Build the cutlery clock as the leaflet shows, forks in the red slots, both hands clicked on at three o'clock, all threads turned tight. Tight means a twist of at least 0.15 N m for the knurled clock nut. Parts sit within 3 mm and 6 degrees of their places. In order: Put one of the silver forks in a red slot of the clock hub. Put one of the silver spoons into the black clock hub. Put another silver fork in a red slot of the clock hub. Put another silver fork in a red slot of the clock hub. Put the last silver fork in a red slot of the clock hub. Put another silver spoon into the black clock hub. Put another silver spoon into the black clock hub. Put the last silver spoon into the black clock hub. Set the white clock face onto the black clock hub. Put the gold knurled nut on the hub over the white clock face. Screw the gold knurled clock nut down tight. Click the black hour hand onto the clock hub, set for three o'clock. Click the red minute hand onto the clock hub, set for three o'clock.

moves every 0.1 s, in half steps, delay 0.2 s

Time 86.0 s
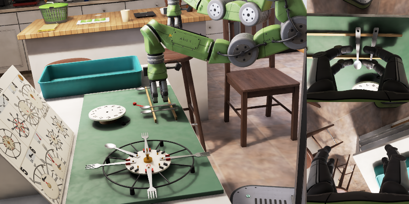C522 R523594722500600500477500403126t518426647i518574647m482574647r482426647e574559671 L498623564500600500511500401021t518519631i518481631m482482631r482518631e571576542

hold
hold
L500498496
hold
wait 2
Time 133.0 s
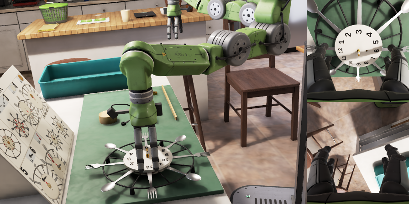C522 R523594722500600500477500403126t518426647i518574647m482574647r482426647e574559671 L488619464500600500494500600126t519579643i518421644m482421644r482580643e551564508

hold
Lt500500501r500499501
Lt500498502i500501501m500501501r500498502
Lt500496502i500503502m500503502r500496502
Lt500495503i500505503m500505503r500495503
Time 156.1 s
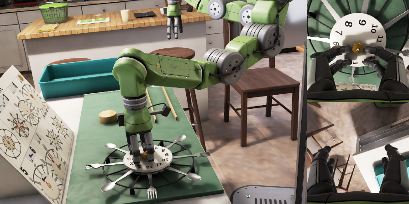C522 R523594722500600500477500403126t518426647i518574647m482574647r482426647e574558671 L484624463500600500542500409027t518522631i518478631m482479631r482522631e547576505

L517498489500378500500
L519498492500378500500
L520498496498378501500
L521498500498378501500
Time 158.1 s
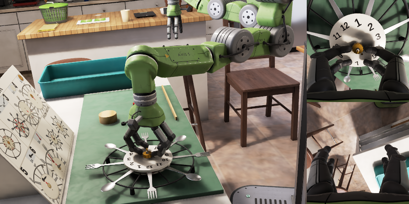C522 R523594722500600500477500403126t518426647i518574647m482574647r482426647e574558671 L490623469500600500408500540027t518521631i518478631m482479631r482522631e555563512

L502500499500500500500
hold
Lt500498500i500503500m500503500r500497500
Lt500495500i500505500m500505500r500495500
Li500505500m500505500r500495500
Lt500496500i500500499m500505500r500495500
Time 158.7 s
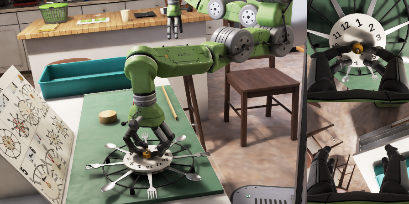C522 R523594722500600500477500403126t518426647i518574647m482574647r482426647e574558671 L490624469500600500408500540023t518520631i518480631m482481631r482519631e555563511

Lt500502500m500505500r500495500
Li500500499m500505500r500495500
Lm500505500r500495499
Lm500505500r500495500
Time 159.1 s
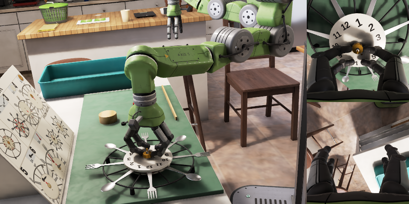C522 R523594722500600500477500403126t518426647i518574647m482574647r482426647e574558671 L490624469500600500408500540024t518520631i518480631m482487631r482514631e555563511

Lm500505500r500495500
Lm500505500r500495500
Lm500505500r500495500
Lt500495498i500505498m500503497r500496497
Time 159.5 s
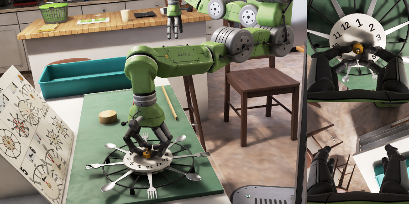C522 R523594722500600500477500403126t518426647i518574647m482574647r482426647e574558671 L490624469500600500408500540024t518520631i518480631m482492631r482508631e555563511

Lt500491496i500510495m500507494r500493494
Lt500490495i500513493m500510492r500490492
L503498501500502500500t500492496i500512494
L506498499500516500500t500491496i500514494m500511494r500489494
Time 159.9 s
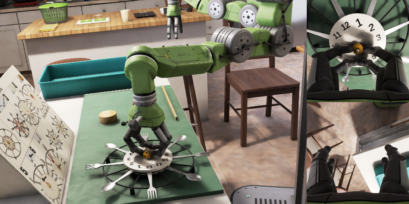C522 R523594722500600500477500403126t518426647i518574647m482574647r482426647e574558671 L490624469500600500408500540019t518517630i518481630m482494629r482506629e555563511

L507498496500536500500
L512498493500568500500
L513498491500596500500
L513500486500614500500
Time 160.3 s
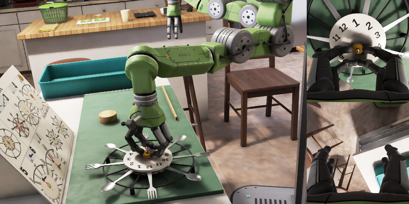C522 R523594722500600500477500403126t518426647i518574647m482574647r482426647e574558671 L491623469500600500421500562019t518517630i518482630m482494629r482506630e555564511

L511500483500620500500
L506500481500622500500
L503500480499622498500
L499500480500622500500
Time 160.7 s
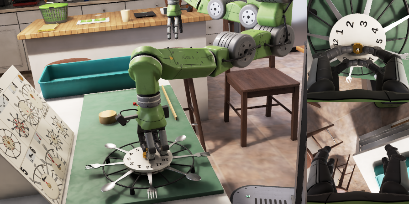C522 R523594722500600500477500403126t518426647i518574647m482574647r482426647e574558671 L493624465500600500492500600019t518517630i518482630m482494629r482506630e556567510

L495500482500622500500
L492500484500622500500
L488500486500622500500
L485500490500622500500
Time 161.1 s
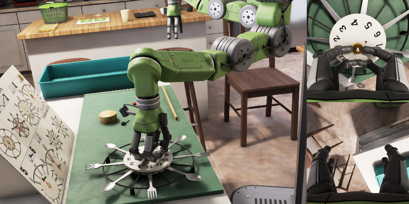C522 R523594722500600500477500403126t518426647i518574647m482574647r482426647e574558671 L492624462500600500571500571019t518517630i518482630m482494629r482506630e553570507

L485500492498622501500
L485500497498622501500
L485500501500622500500
L485500506499622498500
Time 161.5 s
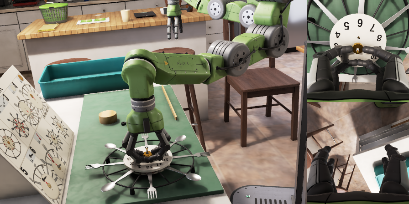C522 R523594722500600500477500403126t518426647i518574647m482574647r482426647e574558671 L488624461500600500600500492019t518517630i518482630m482494629r482506630e550572506

L486500507500622500500
L489500513500622500500
L491500514500622500500
L495500516500622500500
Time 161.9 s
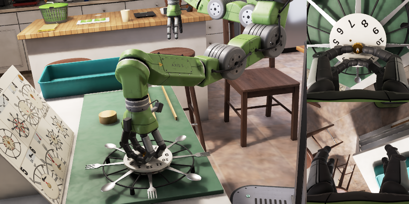C522 R523594722500600500477500403126t518426647i518574647m482574647r482426647e574558671 L485624462500600500559500419019t518516630i518482631m482494629r482506630e548574505

L499500519500622500500
L503500519500622500500
L507500517500622500500
L511500517500622500500
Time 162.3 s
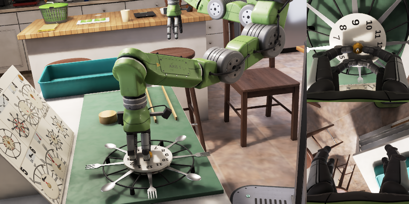C522 R523594722500600500477500403126t518426647i518574647m482574647r482426647e574558671 L484624466500600500477500403019t518516630i518482631m482494629r482506630e547577507

L514500513500622500500
L517500511500622500500
L520500508500620500500
L520500503500616500500
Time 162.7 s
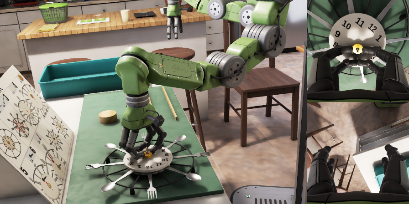C522 R523594722500600500477500403126t518426647i518574647m482574647r482426647e574558671 L486624469500600499411499454019t518516630i518482631m482494629r482506630e549581509

L519500501500608500500
L515500499500582500500
L510500497501552497500
L506500499501526497500
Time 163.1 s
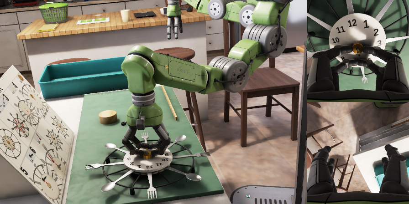C522 R523594722500600500477500403126t518426647i518574647m482574647r482426647e574558671 L489624469499600499403499526019t518517630i518482631m482494629r482506630e551585509

Le494524497
hold
hold
L502500499500498500500t500496498i500507497m500506497r500494497
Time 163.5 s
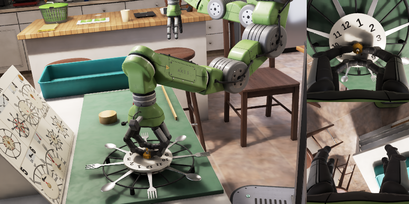C522 R523594722500600500477500403126t518426647i518574647m482574647r482426647e574558671 L490624469500600500407500537019t518516630i518482631m482494629r482506630e551585509

L502500499500494500500t500499500i500501500m500501500r500499500
L500500500500482500500t500501500i500499500m500499500r500501500
L498500501501464502500t500501500i500498500m500498500r500502500
L492500502501434502500t500502499i500498499m500498499r500502499
L488498499500404500500t500502500i500497500m500497500r500503500
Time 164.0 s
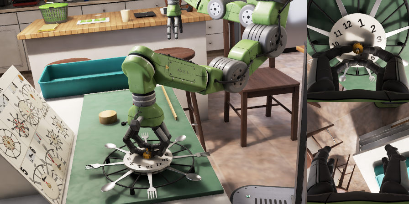C522 R523594722500600500477500403126t518426647i518574647m482574647r482426647e574558671 L489624469500600500403500525022t518518631i518480631m482493630r482507630e551585509

L485498497500386500500t500507501i500493500m500488500r500512500
L484498495498382501500t500505500i500495500m500487501r500513501
L486498491499380503500t500502500i500498500
L489496488499380503500t500497500i500502500
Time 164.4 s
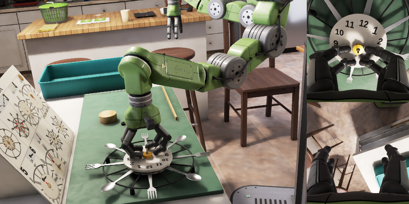C522 R523594722500600500477500403126t518426647i518574647m482574647r482426647e574558671 L486624469500600500412500453034t518524631i518475631m482484630r482516630e549580509

L492498484501378502500t500497500i500504500
L493498483500378500500
L500498482500380500500e493484490
L504498482501380502500
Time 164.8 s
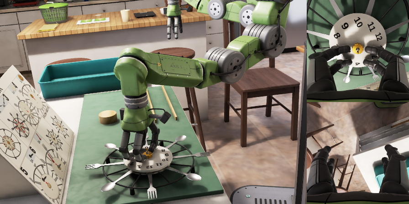C522 R523594722500600500477500403126t518426647i518574647m482574647r482426647e574558671 L484624466500600500478500402028t518522631i518477631m482479631r482521631e548575507

L507498483501378502500
L510498484500378500500
L513498486500380500500
L517500489498380501500
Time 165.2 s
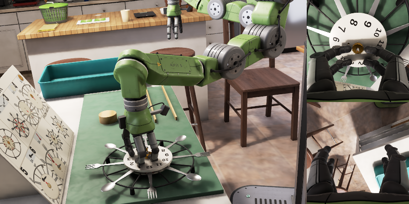C522 R523594722500600500477500403126t518426647i518574647m482574647r482426647e574558671 L485624462500600500560500420027t518522631i518478631m482479631r482521631e548572505

L519498492498378501500
L520498496501378502500
L521498500501380502500e514492504
L521500505500380500500e513496507
